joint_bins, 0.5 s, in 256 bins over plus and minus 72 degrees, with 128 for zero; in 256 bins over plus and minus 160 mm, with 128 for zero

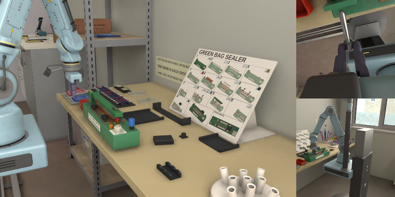R joints -25 19 10 137 -15 29 35, 338 180 110, -1 -1 -100, -2 -100 1, 13. Torso joints 457. Base. Camera 79 -977 417, 44 85 -28, 89 -46 0

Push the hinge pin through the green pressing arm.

128 130 127 129 128 125 130 2 128 128 128 128
